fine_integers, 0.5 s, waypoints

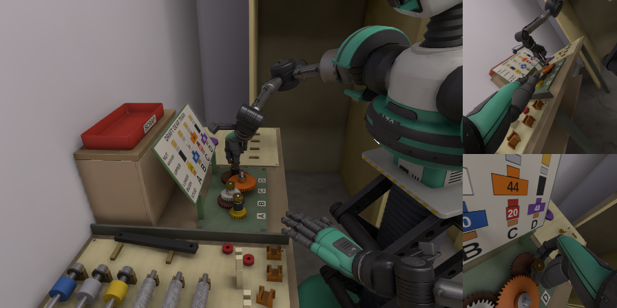R 418 -306 76, 2 0 -100, 11 -99 0, 24, tips 15 27 124, 24 65 126, 7 67 126, -10 40 66, -21 39 59. L 320 109 52, 16 -44 -88, -31 83 -47, 29, tips 55 -104 74, 26 -141 100, 5 -153 102, -18 -145 97, -40 -122 85. Base. Camera 575 507 547, -16 -87 -47, -98 20 -3
41771,-30616,7625,-31354,-1791,-330,2366,1530,2730,12411,2390,6483,12554,660,6709,12550,-971,4014,6568,-2113,3855,5919,31998,10927,5203,-5350,29258,-7284,2867,5541,-10357,7444,2619,-14111,10008,457,-15336,10190,-1786,-14498,9715,-3986,-12249,8541,0,0,0

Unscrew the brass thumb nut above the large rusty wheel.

41678,-30477,7740,-31436,-118,-131,268,1738,5245,11602,2179,5183,12145,566,5392,12052,-970,4015,6269,-2013,3855,5620,31980,10930,5219,-5350,29256,-7294,2839,5575,-10382,7360,2711,-14297,9740,485,-15301,10203,-1809,-14474,9715,-3993,-12246,8544,11,-4,2
